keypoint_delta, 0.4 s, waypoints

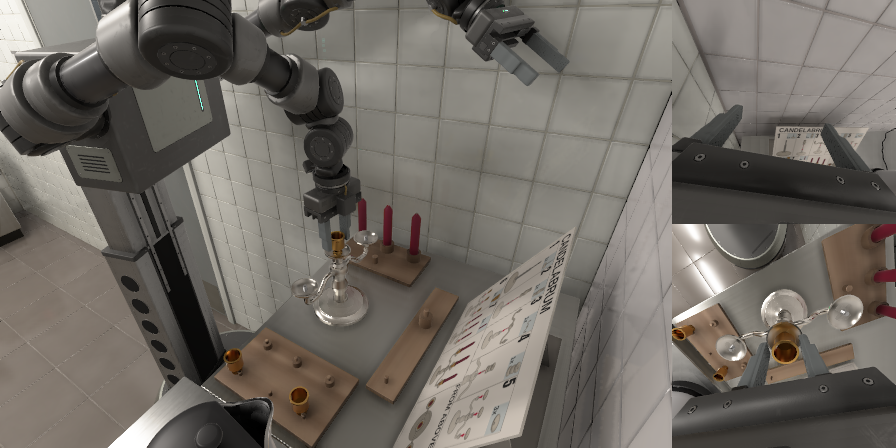R -24 446 632, 0 100 0, 70 0 72, 42. L 316 136 625, 58 53 -62, -72 -2 -70, 110. Camera 1507, -3 54 84, 100 5 0

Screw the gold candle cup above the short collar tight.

R499500499507500496495500506 L499500500502499500501499501
